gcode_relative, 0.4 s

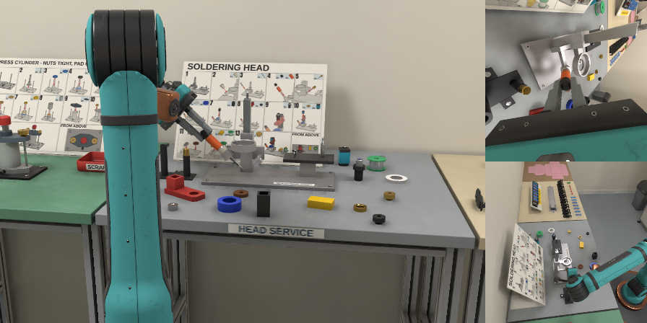R 600 240 123, 28 -70 -66, 25 -61 75, 18. Camera -568 -568 468, 82 49 -28, 51 -86 0

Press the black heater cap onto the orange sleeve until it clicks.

G91 G1 X0.1 Y0.2 Z-0.4 A0.0 B0.0 C0.0 S28.0
